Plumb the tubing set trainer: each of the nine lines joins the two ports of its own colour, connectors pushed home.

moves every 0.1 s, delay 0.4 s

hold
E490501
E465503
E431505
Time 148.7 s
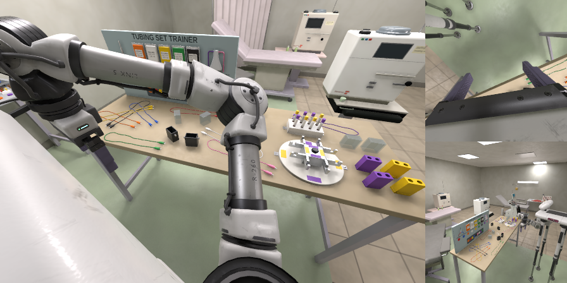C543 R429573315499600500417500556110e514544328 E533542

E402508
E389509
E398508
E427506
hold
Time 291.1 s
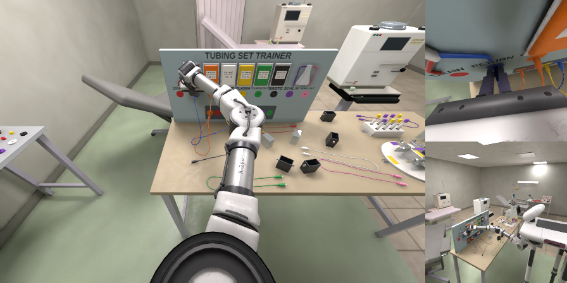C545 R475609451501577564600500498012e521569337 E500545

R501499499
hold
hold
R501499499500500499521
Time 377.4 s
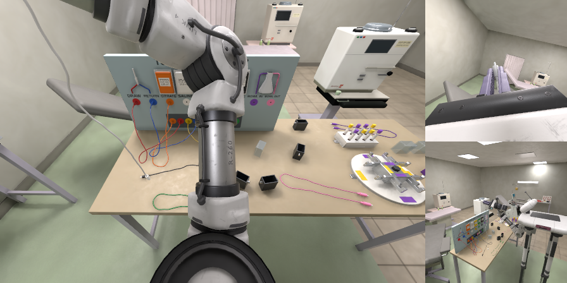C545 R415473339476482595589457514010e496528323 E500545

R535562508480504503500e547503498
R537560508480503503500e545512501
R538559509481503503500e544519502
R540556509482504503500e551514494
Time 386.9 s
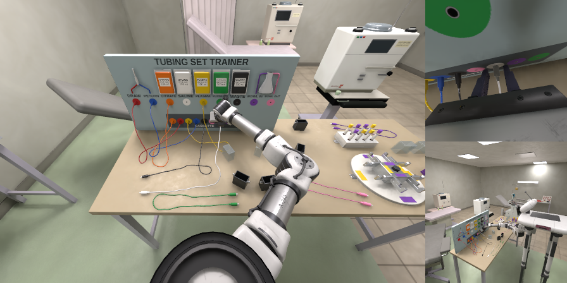C545 R509640428500578563600500499032e558596315 E500545

R499480442
R497484439499499500500
R488488438498497499500
R480493440496493498500
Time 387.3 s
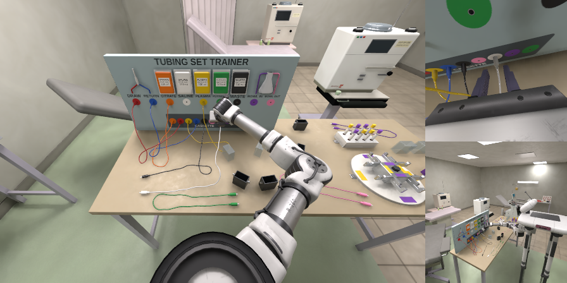C545 R509632418501577564600500499032e563593311 E500545

R469497444493484497500
R463500449490476496500
R457503454489471497500
R454504458490469498500
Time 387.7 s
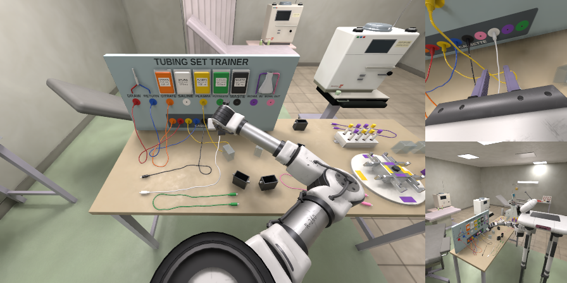C545 R506626394499578563600499502032e573591298 E500545

R451505461491467499500
R451505462493467500500
R450505463495467502500
R450505464497468504500
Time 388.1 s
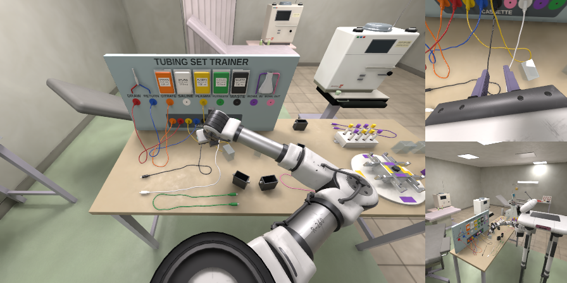C545 R489626372482586549592497539032e575588296 E500545

R450505464498468506500
R451505464500468507500
R451505464502468508500
R452506465503469509500
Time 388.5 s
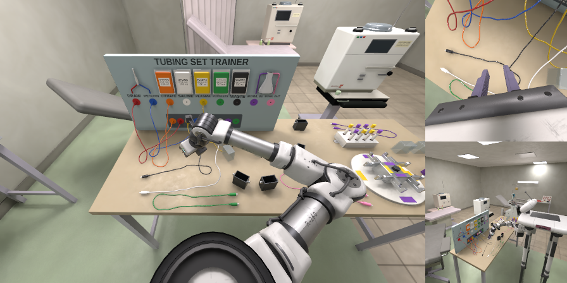C545 R471627359465588532569501572032e573588299 E500545

R452510465504471511500
R454516467504473512500
R462524473504480510500
R473530481503488506500
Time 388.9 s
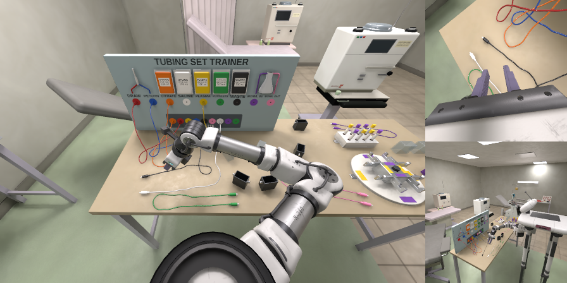C545 R449630343445583511526505596032e565597307 E500545

R486530489502495503500
R496524496
R501514500
hold
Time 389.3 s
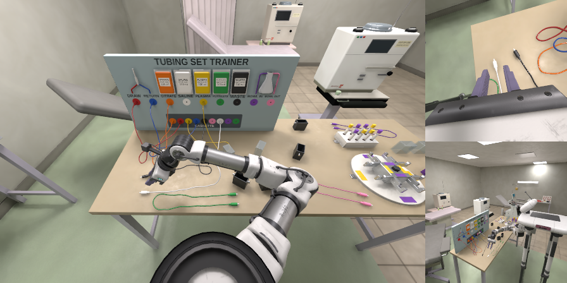C545 R434637332434575498498501600032e560606309 E500545

hold
hold
hold
R503487504
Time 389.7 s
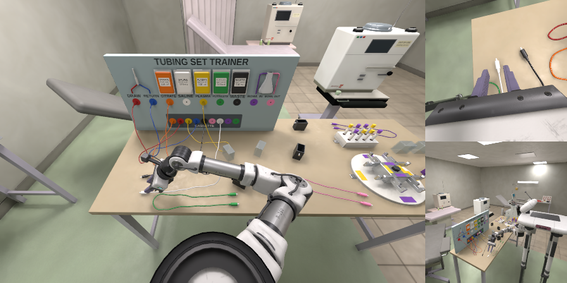C545 R432645330433574497495500600032e558613308 E500545

R506473509
R509458513
R510452516
R510451516
R509457514499501500500
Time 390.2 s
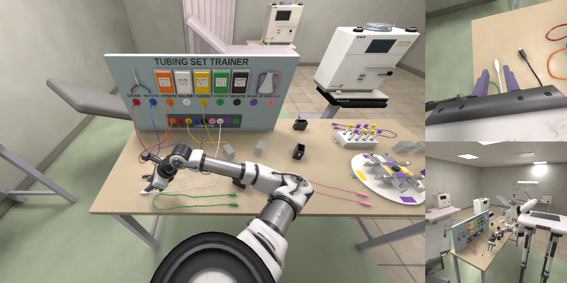C545 R433642331433574497496500600032e559612308 E500545

R507467510
R505477507500500500500
R503488504
hold
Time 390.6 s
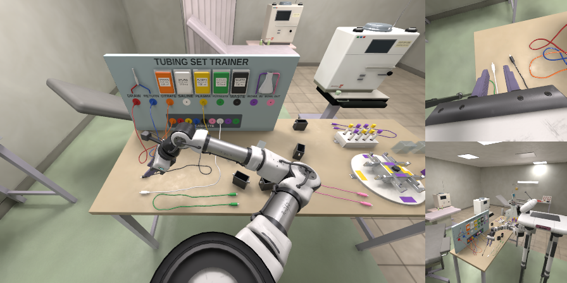C545 R437623338433574497496500600032e560602311 E500545

hold
hold
B496503500
B486510500
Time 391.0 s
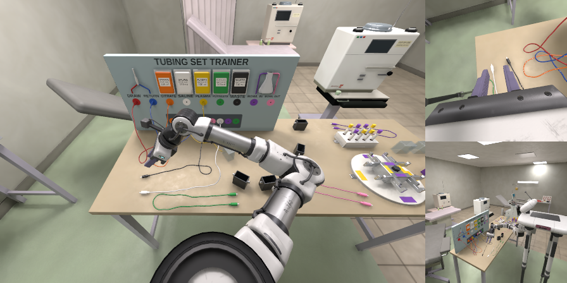C545 R439615340433574497496500600032e560596312 E500545

B473519499
B462526499
B459528499
B463524499
B475516499
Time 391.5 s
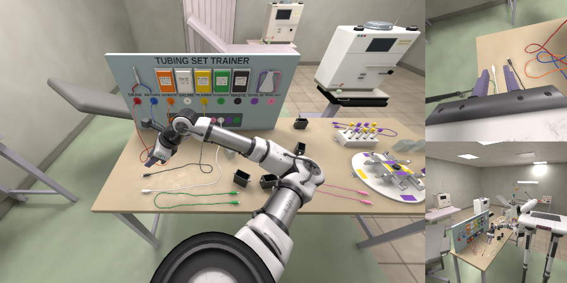C546 R439615340433574497496501600032e560596312 E500545

hold
hold
hold
hold
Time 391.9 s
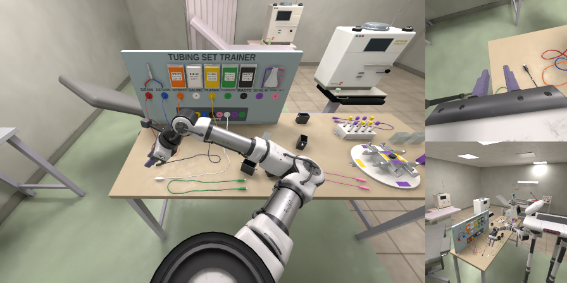C545 R439615340433574497496500600032e562597314 E500545

hold
hold
hold
hold
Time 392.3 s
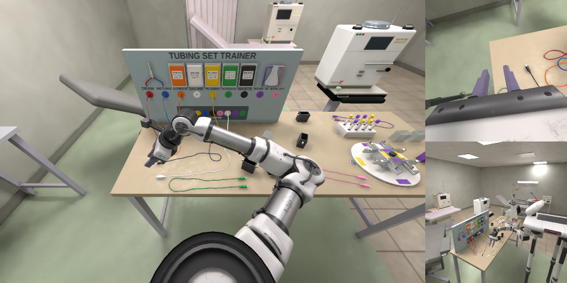C545 R439615340433574497496500600032e560596312 E500545

hold
R504512506
R508526513
R511541519
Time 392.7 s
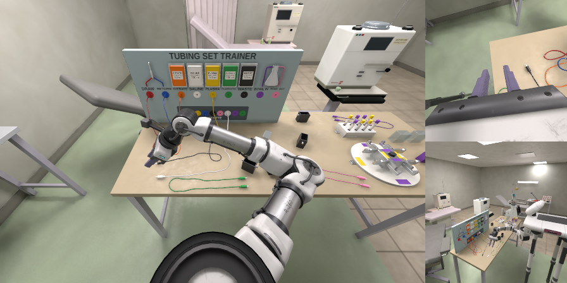C545 R439615340433574497496500600032e560596312 E500545

R511548521500501500500
R510549518
R508544513
R505534507
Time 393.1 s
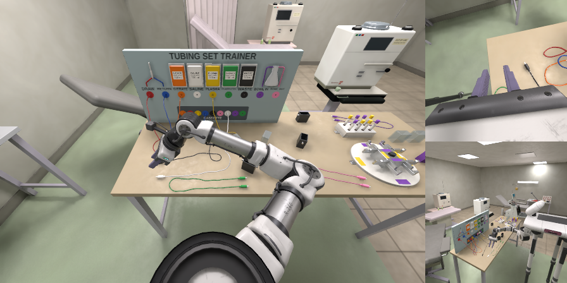C545 R441622343433574497496500600032e561599311 E500545

R502525503
R500513500
R500505500
hold
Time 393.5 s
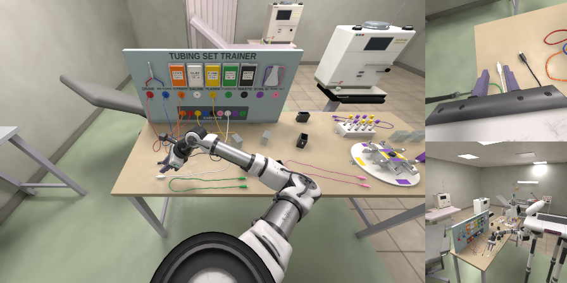C545 R445641350433574498497500600032e562609306 E500545

hold
hold
R493507500
R485515500500499500500
R481523500500498499500
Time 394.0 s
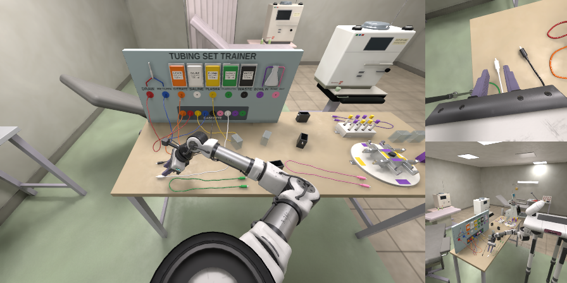C545 R445646350433574498497500600032e561612305 E500545

R484526500
R490524500500499500500
R496518500
R499510500
R500504500
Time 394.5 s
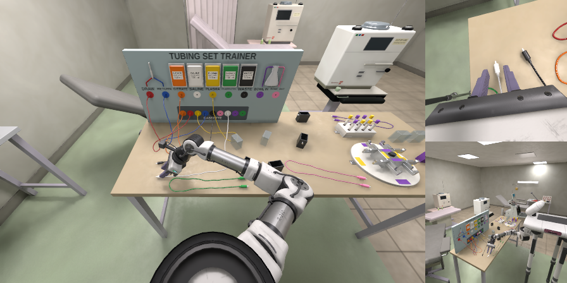C545 R440651350433574497496500600032e558614307 E500545

hold
hold
hold
R500503500500500499468
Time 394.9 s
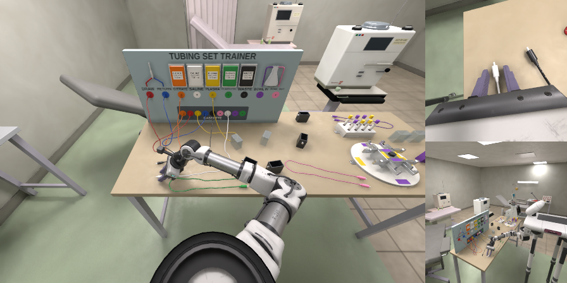C545 R437658350433574496495500600032e556617308 E500545

R500501500
hold
hold
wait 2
R499485500
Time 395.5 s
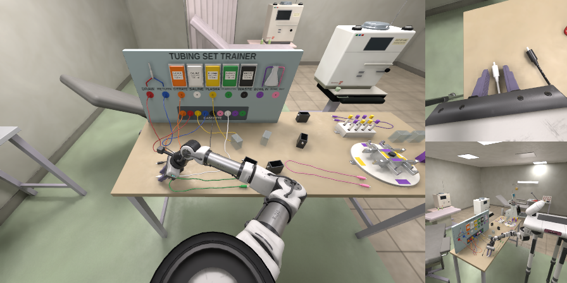C545 R438658350433574497495500600017e556617308 E500545

R499468500e501487507
R500450503500503498500e501476512
R501441507498507496500
R502436513497513494500
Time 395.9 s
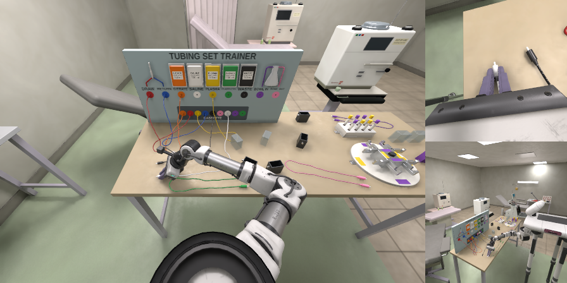C545 R438657350433575496495500600011e556616308 E500545

R502436517496518492500
R503437522497521491500
R505438525498522492500
R507439527498523493500
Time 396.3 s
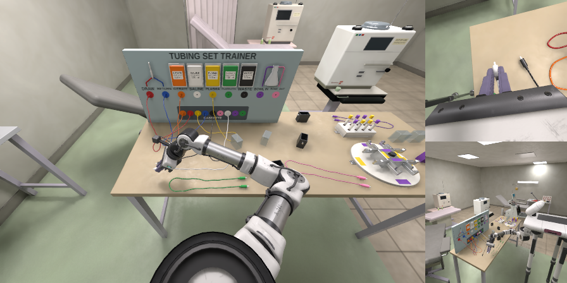C545 R438637352436577500501502600011e556603315 E500545

R510439528499524494500
R512440530500524495500
R513441530502523496500
R516443534504523497500
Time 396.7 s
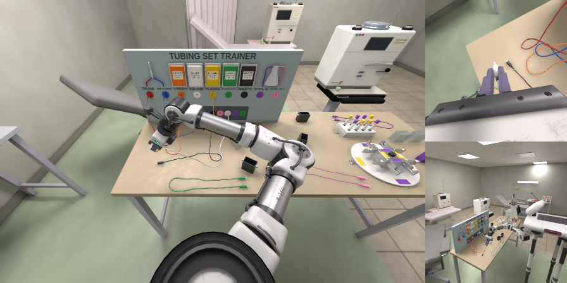C545 R440612361447584513530504595011e552580322 E500545

R520448539507524498500e490462496
R526465548508524499500
R532485555506524500500
R534509556503524501500
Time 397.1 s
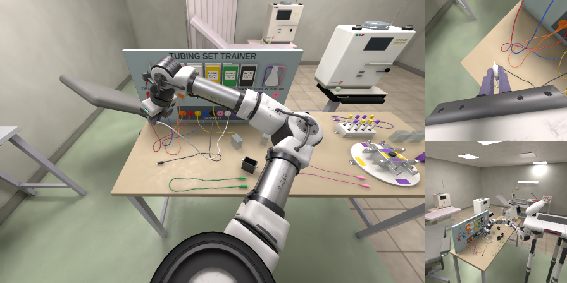C545 R445587373460587529560501580011e547559322 E500545

R533526553502523501500
R531538550502523502500
R529543548504523502500
R528545547506523503500
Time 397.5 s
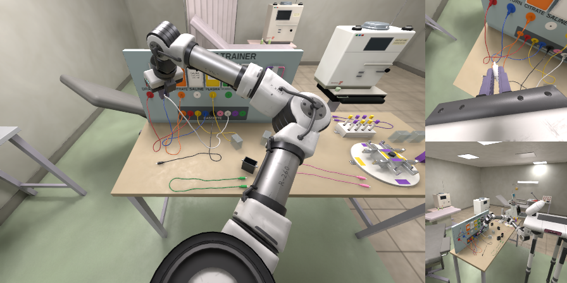C545 R454576390472585545580495559011e546553321 E500545

R526545546508521504500
R522542546508518504500
R516539544508515504500
R508530541505510502500
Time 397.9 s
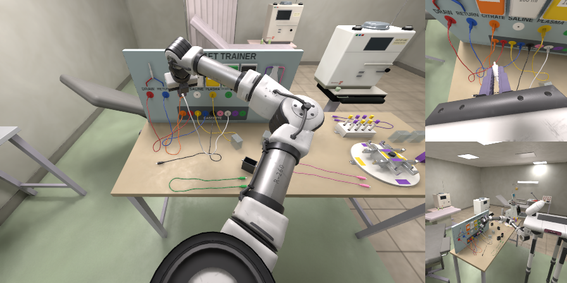C545 R468590413488582556596496526011e544558324 E500545

R503520538503505501500
R499509531
R499505523501500500500
R499502512
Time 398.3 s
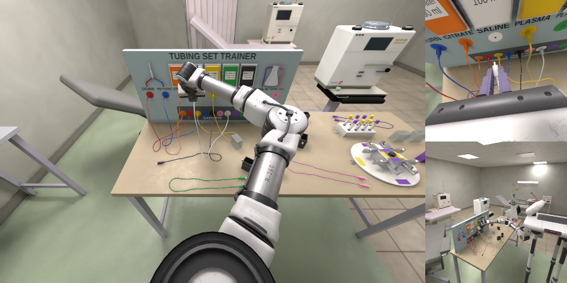C545 R477606431499576565600500502011e539567328 E500545

hold
R499500500
hold
hold
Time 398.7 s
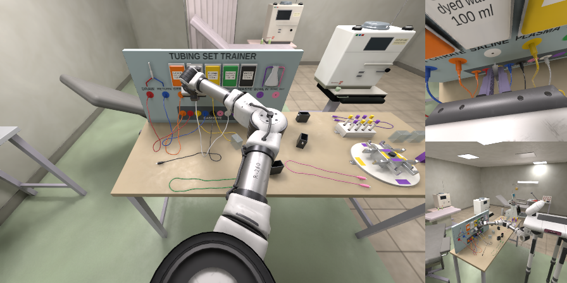C545 R477610442501575566600500499011e532570332 E500545

R500500504
R500500508
R500500509
R500500507
R501500506
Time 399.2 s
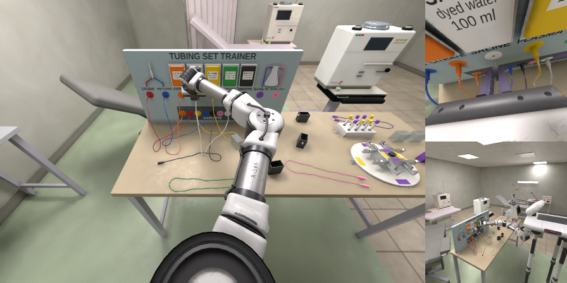C545 R477610443501575567600500499011e532570332 E500545

R500500505
R499500505
R500500506
R500500507
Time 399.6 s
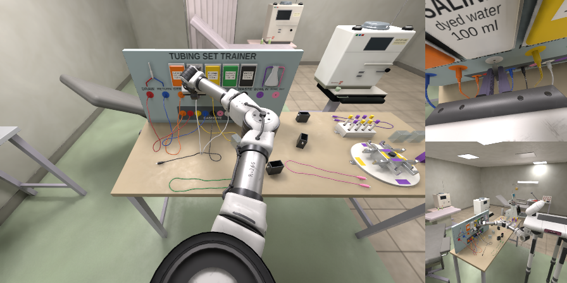C545 R477610446501575567600500499011e529570333 E500545

R500500507
R500501507
R500501507
hold
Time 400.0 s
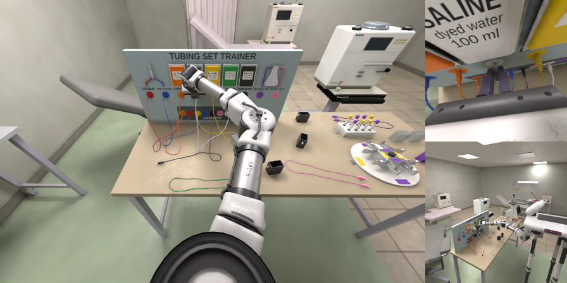C545 R477610447501575566600500499011e528571334 E500545

hold
R500501508
R500500510
R500501511
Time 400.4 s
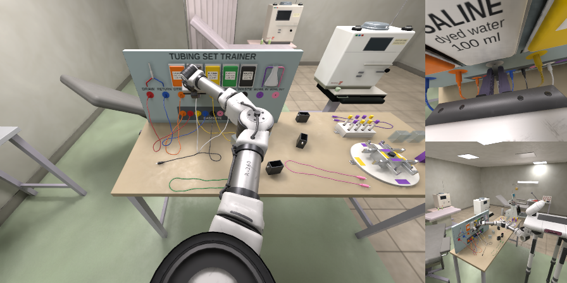C545 R477610448501576565600499499011e526571335 E500545

R500501512
R500501512
R500501513503500501500
hold
hold
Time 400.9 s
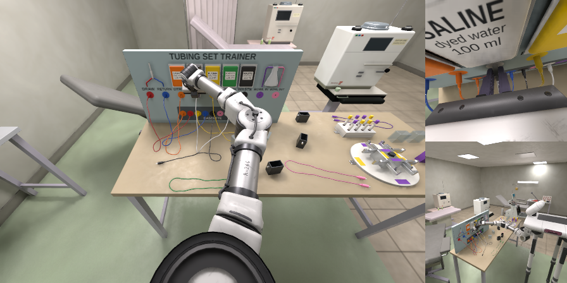C545 R477610449501576565600499499011e525571335 E500545

hold
hold
hold
R500500508
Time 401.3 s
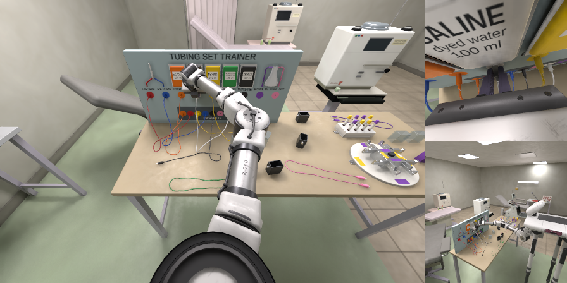C545 R477611450501577564600500499011e524571336 E500545

R500499504
R500499501
R500498499
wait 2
R500498499500500500521
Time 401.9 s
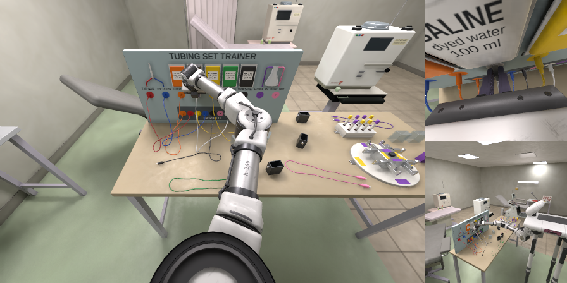C545 R477611449501576565600500499011e526571335 E500545

hold
hold
hold
hold
hold
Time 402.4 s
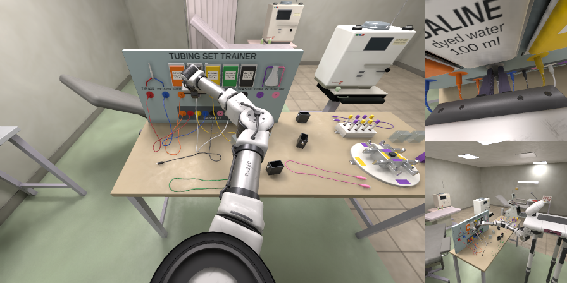C545 R477610449500575566600500499012e527571334 E500545

R500499499
R501490489
R503480476500499500500
R508475459499496499500
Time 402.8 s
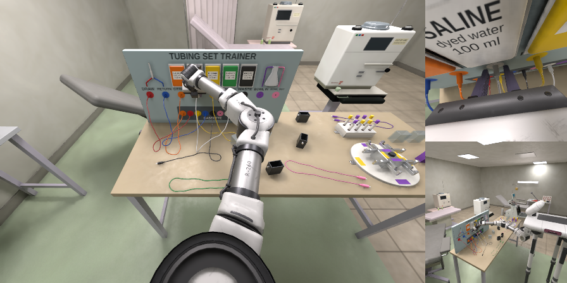C545 R477610449500575566600500499032e527571334 E500545

R511478445497493498500
R513482437495489497500
R514486434493486496500
R515487433493484497500
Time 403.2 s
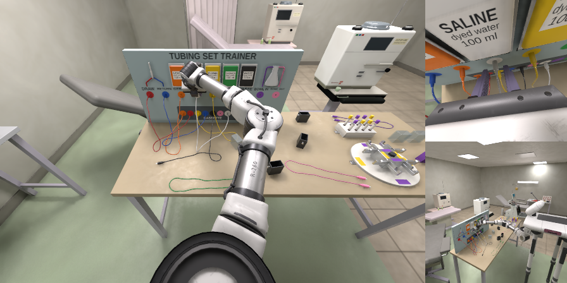C545 R478604440499575566600500501032e535567330 E500545

R514488432493484497500
R515488432494484498500
R514488433494483498500e537503461
R515489433495483498500e535506459
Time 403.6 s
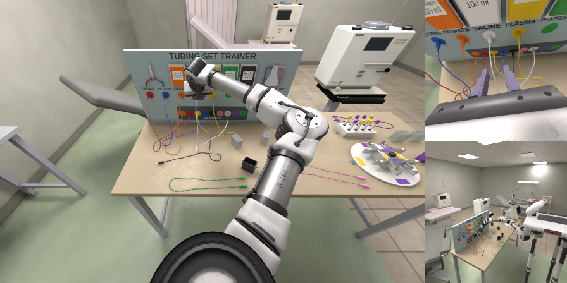C545 R483597418493579561599497516032e550562321 E500545

R514489434495483499500
R513489438496485499500
R511490446497487500500
R509492458498491500500
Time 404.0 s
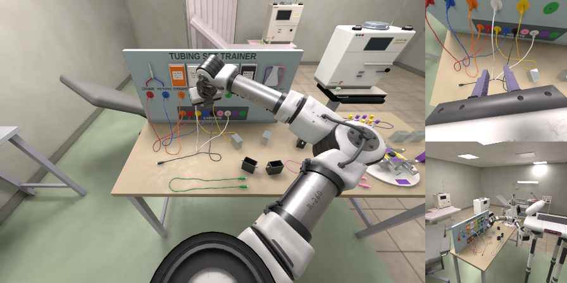C545 R489591387481583552591496540032e569561301 E500545

R506495471
R503497485
hold
hold
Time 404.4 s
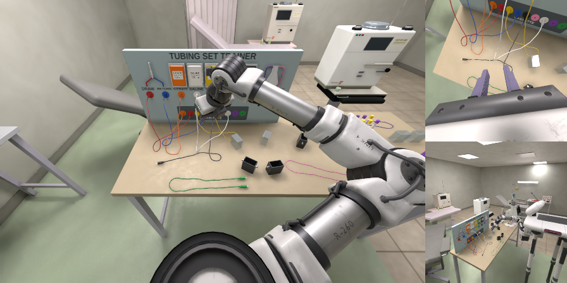C545 R494587366473585546583496555032e578563287 E500545

R500500500
hold
hold
B501498500
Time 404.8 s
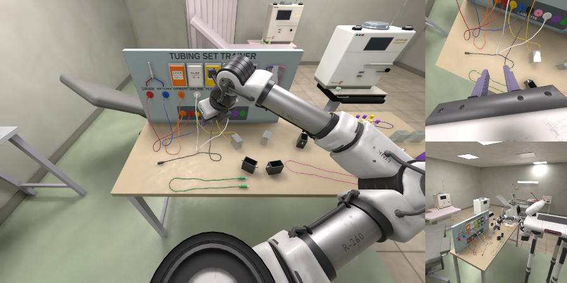C545 R495586362473585545583497556032e580563284 E500545

B501495500
B502492500
B502490500
B503488500
B503486500
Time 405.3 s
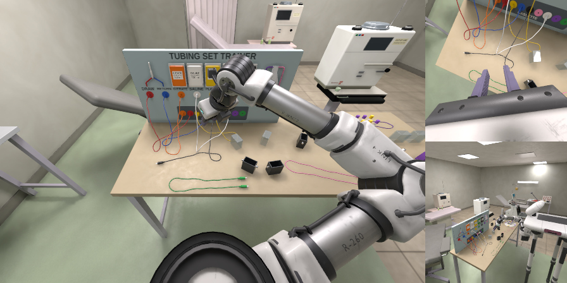C545 R495586362473585545583497556032e580563284 E500545

B504483500
B504481500
B504478500
B505476500
